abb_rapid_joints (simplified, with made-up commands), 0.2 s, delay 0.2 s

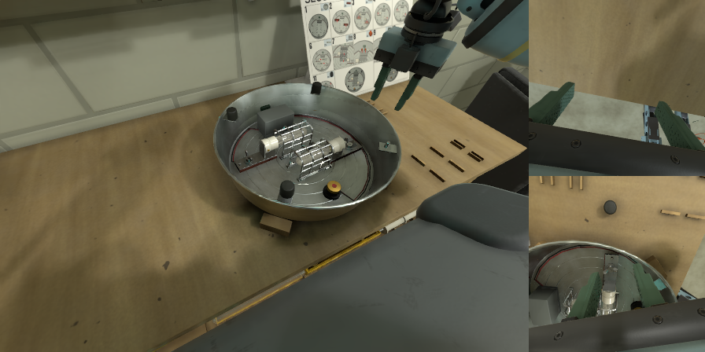R joints 124 75 -77 101 -85 106 -85, 459 -461 147, 1 0 -100, -93 -36 -1, 44. L joints 42 100 3 128 108 -96 38, 342 412 149, 0 -1 -100, 0 -100 1, 110. Torso joints 379. Base. Head -26 52. Camera 192 -33 414, 56 -27 -78, -43 -90 0
T_ROB_R: MoveAbsJ [123.7,75.3,-77.3,101.1,-85.3,106.1,-84.6], v10, fine, tool0;
T_ROB_R: g_MoveTo 43.9;
T_ROB_L: MoveAbsJ [41.9,100.2,2.8,128.0,108.3,-95.7,38.2], v10, fine, tool0;
T_ROB_L: g_MoveTo 110.0;
Set_torso [378.9];
Set_base [0.0,0.0,0.0];
Set_head [-25.7,51.7];

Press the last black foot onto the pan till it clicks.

T_ROB_R: MoveAbsJ [120.1,76.4,-82.7,89.6,-90.0,98.0,-92.1], v300, fine, tool0;
T_ROB_L: MoveAbsJ [41.8,100.3,2.9,128.0,108.3,-95.7,38.1], v10, fine, tool0;
Set_head [-25.6,51.7];
